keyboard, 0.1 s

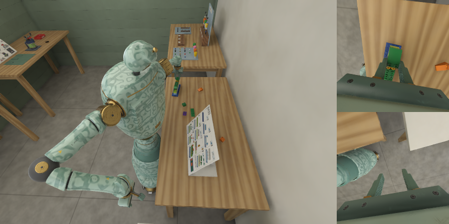R -223 909 213, 0 100 -1, -9 -1 -100, 50. L 63 976 1337, 2 100 1, 98 -1 -20, 31. Base. Camera 1087, -2 74 67, 100 3 0

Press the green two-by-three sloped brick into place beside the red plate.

L> f4 s1 x10
